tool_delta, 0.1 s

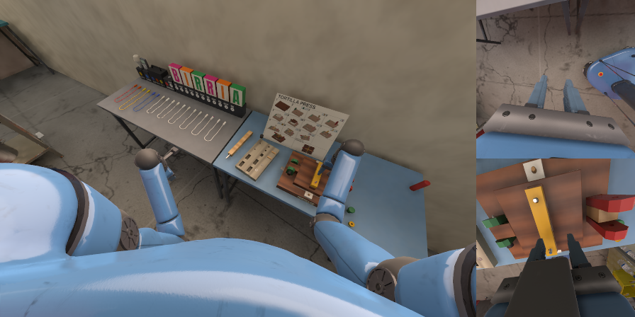R 440 718 361, 1 100 0, 86 0 -51, 46. L -322 672 337, -8 97 23, 69 22 -69, 34. Base. Camera 870, 0 84 54, 100 0 0

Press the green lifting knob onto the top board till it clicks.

R467539504500500503502 L500500499 B500500500
